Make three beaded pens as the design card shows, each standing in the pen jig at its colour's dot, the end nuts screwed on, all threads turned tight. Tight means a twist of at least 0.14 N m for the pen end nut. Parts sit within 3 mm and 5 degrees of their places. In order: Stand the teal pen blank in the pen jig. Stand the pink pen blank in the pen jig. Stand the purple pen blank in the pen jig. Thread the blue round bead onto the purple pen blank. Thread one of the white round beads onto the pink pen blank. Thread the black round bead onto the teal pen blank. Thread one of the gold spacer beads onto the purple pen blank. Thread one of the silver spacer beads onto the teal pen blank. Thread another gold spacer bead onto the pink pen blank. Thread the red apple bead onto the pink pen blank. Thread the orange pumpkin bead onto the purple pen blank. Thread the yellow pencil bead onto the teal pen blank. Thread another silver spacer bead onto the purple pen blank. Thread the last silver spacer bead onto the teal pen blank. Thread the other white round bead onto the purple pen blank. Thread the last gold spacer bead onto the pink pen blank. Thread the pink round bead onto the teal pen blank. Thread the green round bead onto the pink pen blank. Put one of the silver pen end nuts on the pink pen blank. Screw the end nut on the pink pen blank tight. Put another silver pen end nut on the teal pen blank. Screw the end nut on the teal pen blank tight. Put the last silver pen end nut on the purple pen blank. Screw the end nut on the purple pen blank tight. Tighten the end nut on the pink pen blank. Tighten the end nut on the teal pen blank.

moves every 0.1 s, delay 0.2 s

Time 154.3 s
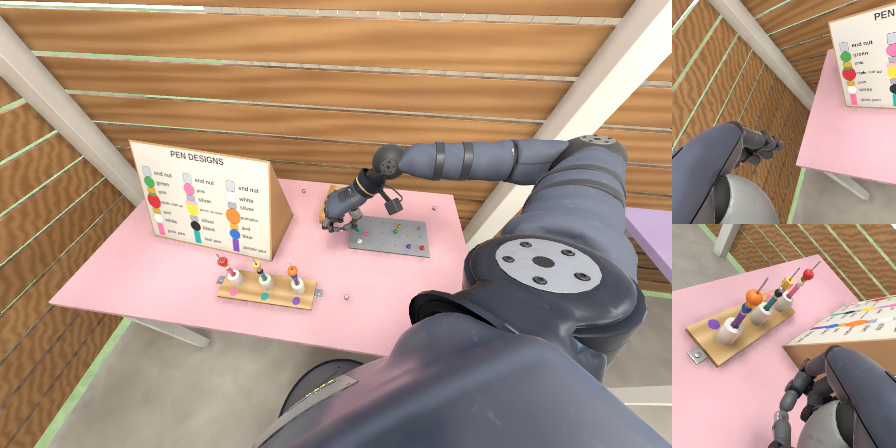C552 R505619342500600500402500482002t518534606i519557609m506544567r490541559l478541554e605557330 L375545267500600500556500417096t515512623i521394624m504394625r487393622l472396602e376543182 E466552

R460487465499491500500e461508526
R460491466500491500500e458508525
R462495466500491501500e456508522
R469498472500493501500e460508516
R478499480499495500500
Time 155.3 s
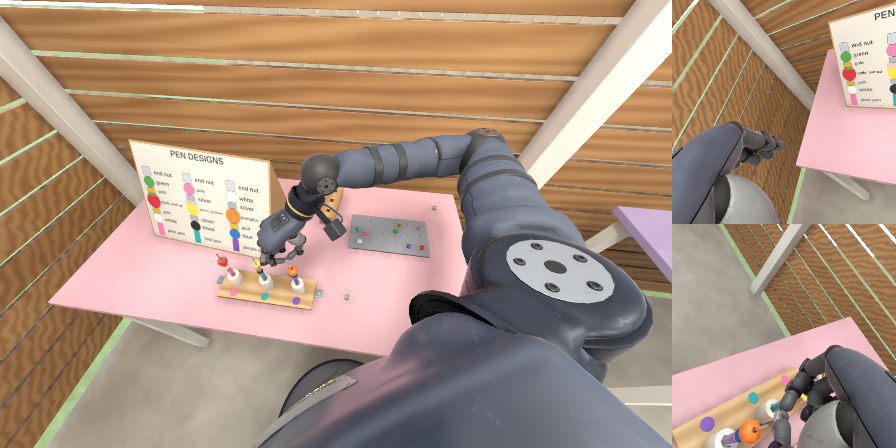C552 R475611316500600499409500459002t518534606i519557609m506544567r490541559l478541554e573564348 L375545267500600500556500417096t515512623i521394624m504394625r487393622l472396602e376543182 E466552

R501501499501500497500
R503503499502500494500
R502504500502500495500
R502504500
R501504500
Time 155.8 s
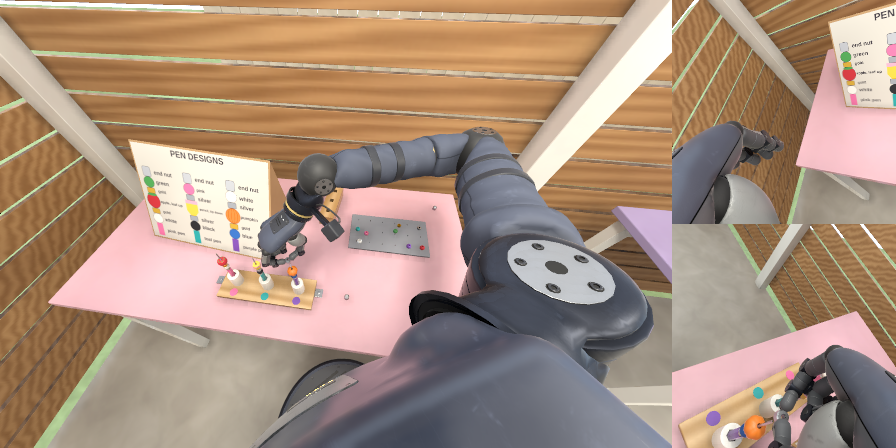C552 R476612316506600501409506459002t518534606i519557609m506544567r490541559l478541554e571564349 L375545267500600500556500417096t515512623i521394624m504394625r487393622l472396602e376543182 E466552

R501505500
R500505500
R500507500
R500511500
R500514500
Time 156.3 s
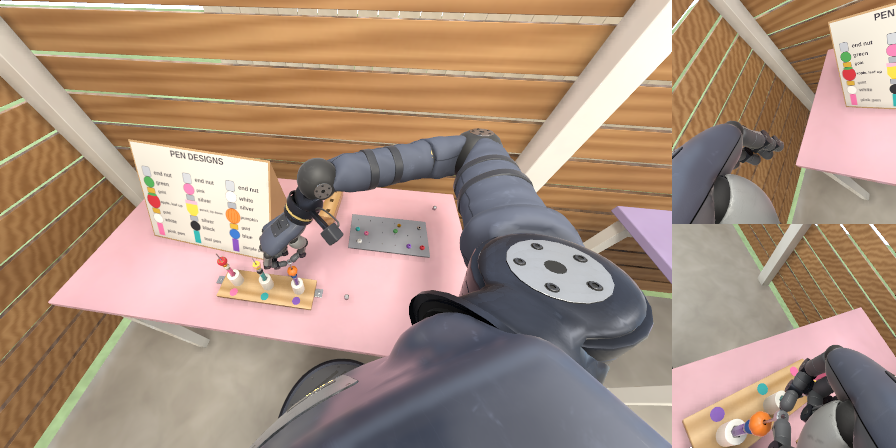C552 R477615316506600501409506459002t518534606i519557609m506544567r490541559l478541554e571565349 L375545267500600500556500417096t515512623i521394624m504394625r487393622l472396602e376543182 E466552

R501513500
R501511500
R500506500
hold
hold
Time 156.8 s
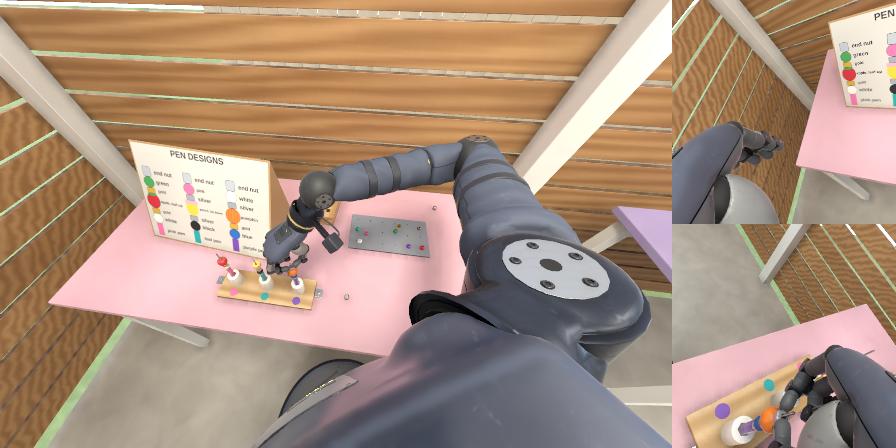C552 R477621316506600501409506459002t518534606i519557609m506544567r490541559l478541554e571568348 L375545267500600500556500417096t515512623i521394624m504394625r487393622l472396602e376543182 E466552

hold
hold
Rt500501500i500498499
Rt499500500i500499500
Rt500498500i500502500
Rt500497501i500503500
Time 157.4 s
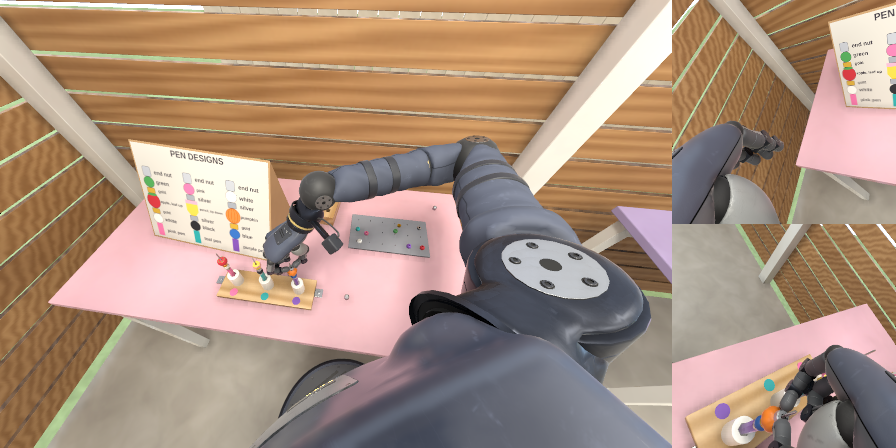C552 R477621316506600501409506459002t518534607i519557609m506544567r490541559l478541554e571568348 L375545267500600500556500417096t515512623i521394624m504394625r487393622l472396602e376543182 E466552

Rt501495500i500505500
Rt500494501i499508500m500500503r500500502l500500502
Rt500497499i499507499m500500505r500500503
Ri499504499m500500506r500500504
Rl500500502
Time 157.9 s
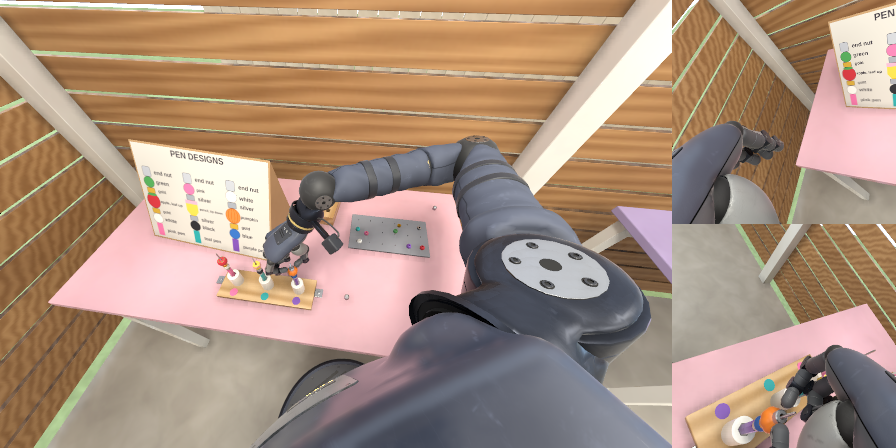C552 R477621316506600501409506459009t518529607i519562609m506544567r490541560l478541554e571568348 L375545267500600500556500417096t515512623i521394624m504394625r487393622l472396602e376543182 E466552

Rm500500503
R499498504r500500502l500500502
R495495511
R500495519500502500500
R512498525500506500500r500499501l500499501
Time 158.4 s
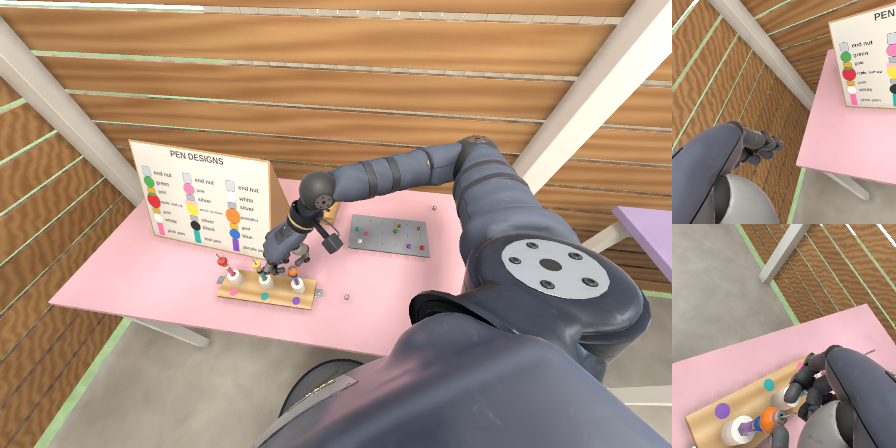C552 R476621317506600501409506459012t518528606i518566608m506543574r490541564l478541557e571567348 L375545267500600500556500417096t515512623i521394624m504394625r487393622l472396602e376543182 E466552

R527503526500510501500
R540509524501513501500r500499501
R547512523501515501500l501499501
R548513523500516501500
R548513522500516501500
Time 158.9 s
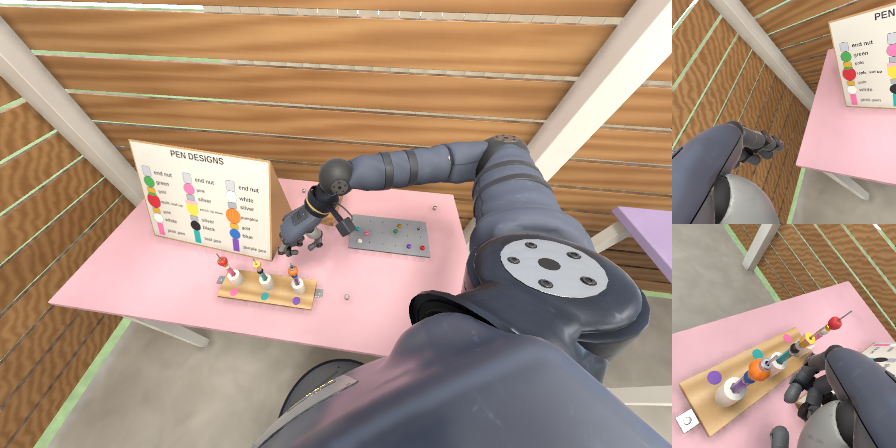C552 R488622330505600501403505474012t518528606i518566608m506543574r490540566l478540559e590564340 L375545267500600500556500417096t515512623i521394624m504394625r487393622l472396602e376543182 E466552

R548513523500515500500
R548512523500515500500
R548512523501515501500
R548513522501515501500
R548513522500516500500
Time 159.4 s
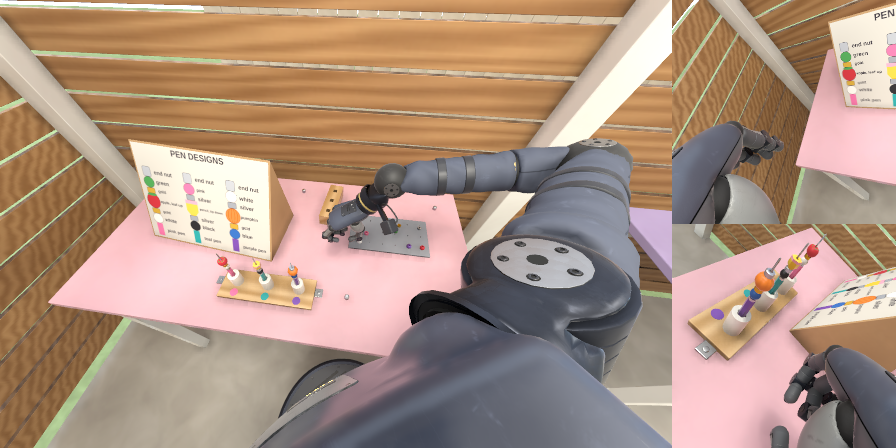C552 R512628341504600500400504500012t518528606i518566608m506543574r490540566l479539559e608556327 L375545267500600500556500417096t515512623i521394624m504394625r487393622l472396602e376543182 E466552

R548513523500516500500
R548513523500515501500e514487478
R548513523500515501500e512490480
R548512523501515501500
R548513523501515500500
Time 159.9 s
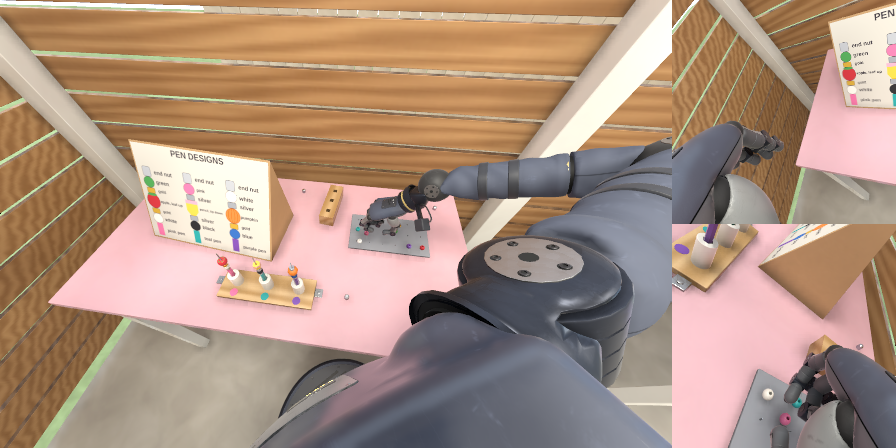C552 R540635355502600499405502531012t518528606i518566608m506543574r490540566l479539559e620546311 L375545267500600500556500417096t515512623i521394624m504394625r487393622l472396602e376542182 E466552

R548514523500516500500
R547513522500515501500
R545511521501514501500
R537509518501512500500
R527507512500509500500
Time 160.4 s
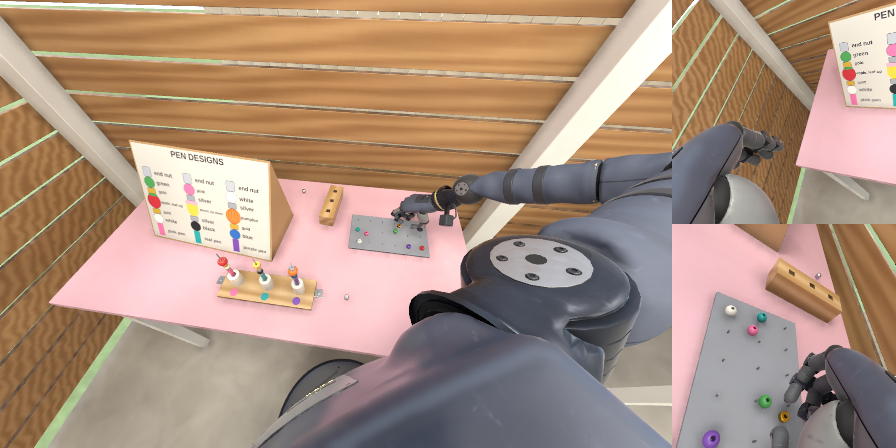C552 R563642366500600499416501554012t518528606i518566608m506543574r490540566l479539559e622544306 L375545267500600500556500417096t515512623i521394624m504394625r487393622l472396602e376543182 E466552

R515504507500505500500
R506502503
hold
hold
hold
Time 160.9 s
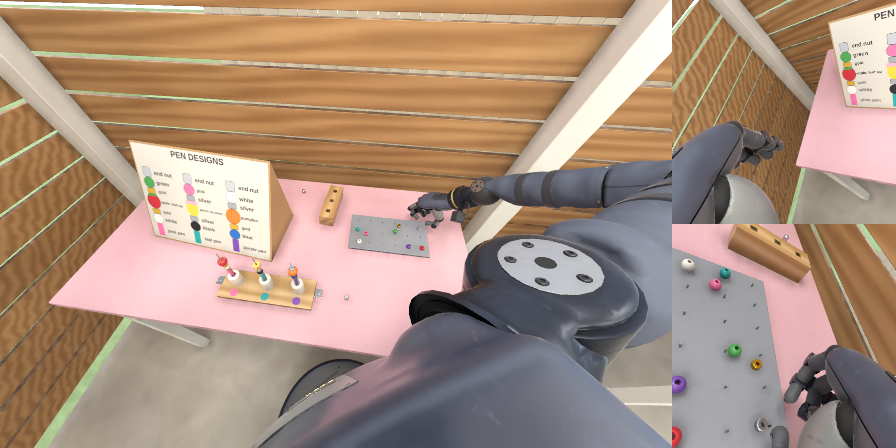C552 R575645372500600500424500565012t518528606i518566608m506543574r490540566l479539559e623546304 L375545267500600500556500417096t515512623i521394624m504394625r487393622l472396602e376543182 E466552

R500509499
R500517498
R500518499
R500515500
R500511500
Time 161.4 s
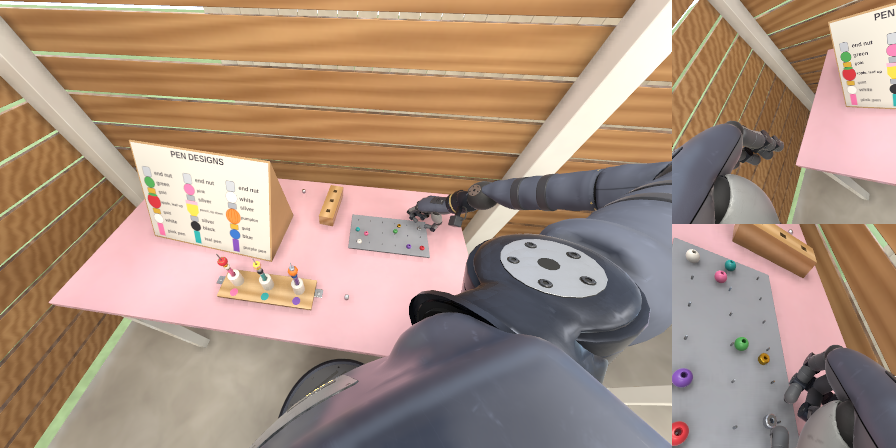C552 R575651371500600500424500565012t518528606i518566608m506543574r490540566l479539559e622548307 L375545267500600500556500417096t515512623i521394624m504394625r487393622l472396602e376543182 E466552

R500507500
hold
R500501500
hold
hold
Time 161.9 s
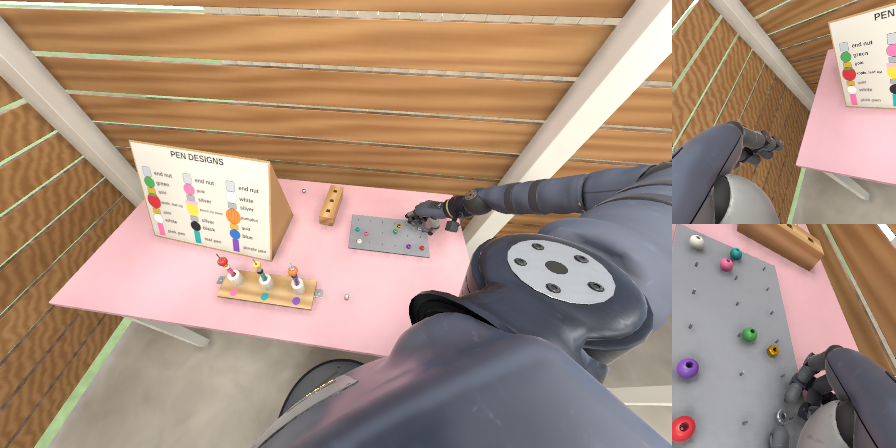C552 R575654371500600500424500565012t518528606i518566608m506543574r490540566l479539559e621550308 L375545267500600500556500417096t515512623i521394624m504394625r487393622l472396602e376543182 E466552

Rt500504500i500496500
Rt500505500i500495500
hold
Ri501495500
Rt500502500i501495500
Ri501495500
Rt500502500i500495500
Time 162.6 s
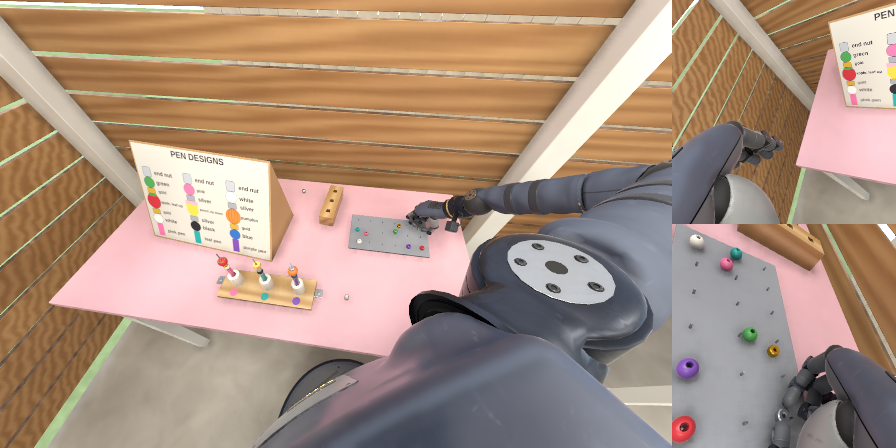C552 R575654371500600500424500565004t518533606i518560608m506543574r490540566l479539559e621550308 L375545267500600500556500417096t515512623i521394624m504394625r487393622l472396602e376543182 E466552

Rt500500499i500499499
R500499499t500501498i500498498m500500497r500500497l500501498
R499492499
R496483499t501504499i501497499m500500497l501500497
R485480495500496500500m500500497r500500497l500500498
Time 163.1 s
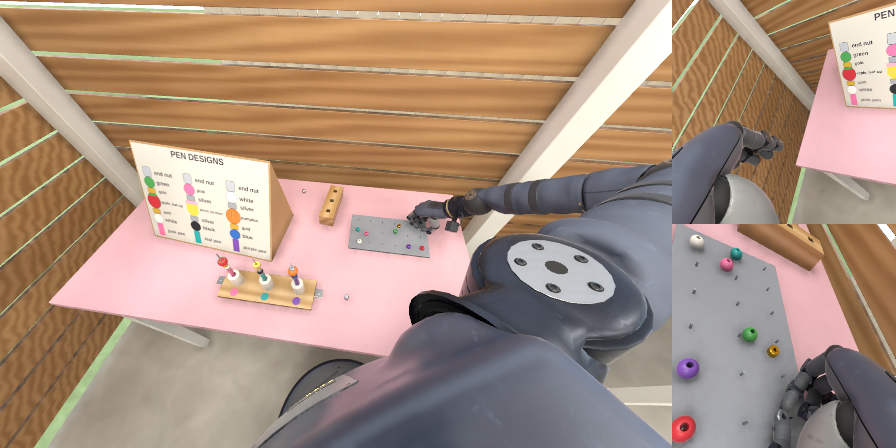C552 R575654371500600500424500565002t517533606i519557607m506543573r490540565l479539558e622549308 L375545267500600500556500417096t515512623i521394624m504394625r487393622l472396602e376543182 E466552

R472480491500491500500m500500497l500500498
R461480488500488500500t500503499i500496498m500500497r500500497l500500498
R454480486500486500500m500500497r500501498l500501498
R451481485500485500500
R451480484500485500500
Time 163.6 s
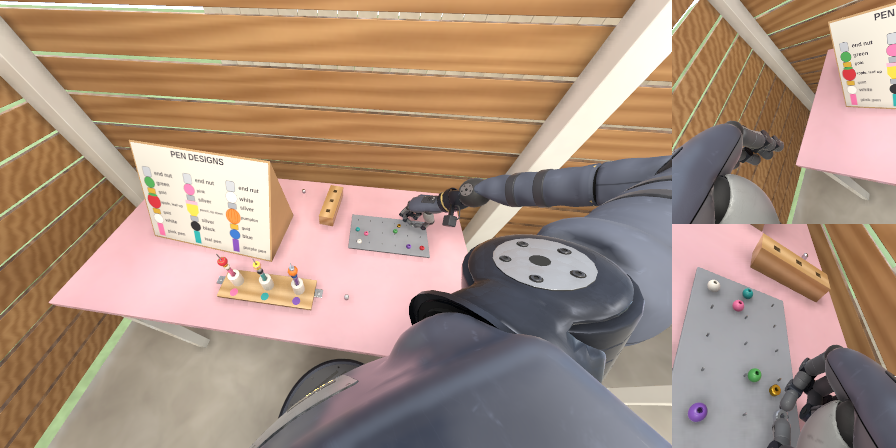C552 R562643367500600500416500555002t518534606i519557608m506544568r491540561l479540555e621545308 L375545267500600500556500417096t515512623i521394624m504394625r487393622l472396602e376543182 E466552

R451480484500486500500m500501499r499501499
R451480484499486500500
R451480484499485501500
R451480484500485501500
R452481484500485500500
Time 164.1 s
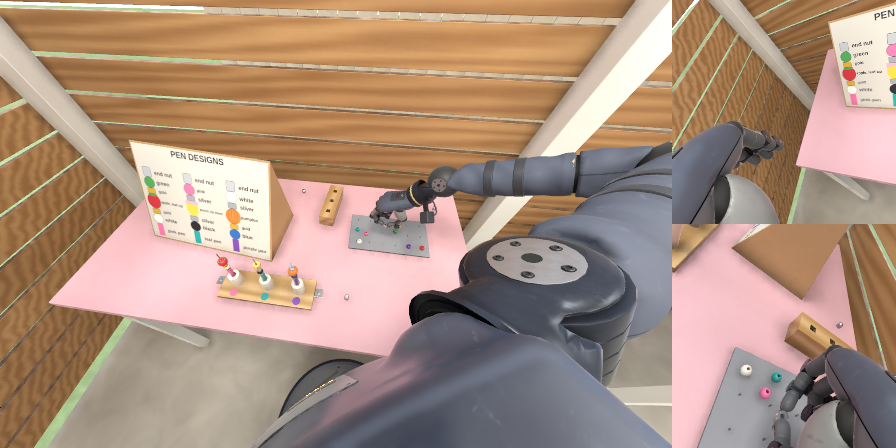C552 R536633358500600500405500530002t518534606i518557608m507544566r490541559l478541554e617548315 L375545267500600500556500417096t515512623i521394624m504394625r487393622l472396602e376543182 E466552

R452481485500486500500
R451480485500486500500
R451480485500486500500
R451480484500485501500e466512531
R451481483500485501500
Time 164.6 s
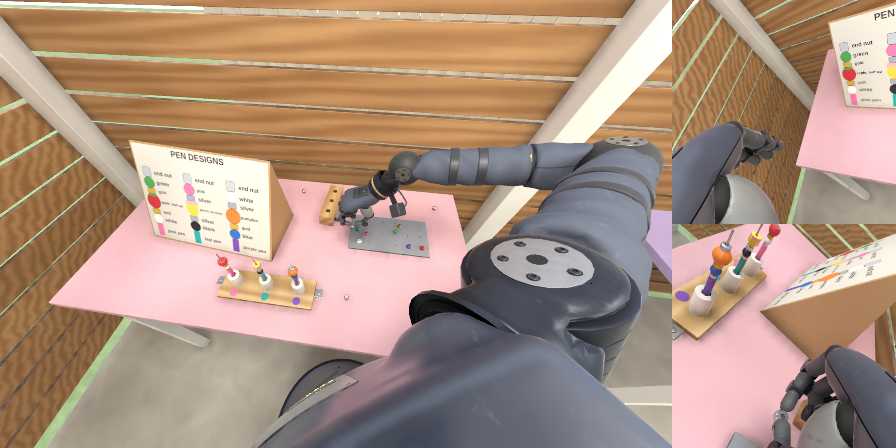C552 R510622350500600500400500503002t518534606i518557608m507544566r490541559l478541554e606557329 L375545267500600500556500417096t515512623i521394624m504394625r487393622l472396602e376543182 E466552

R452483482500485500500
R452485480499485500500
R452488477500485500500
R453491475500485500500
R454494472500485501500e448506518
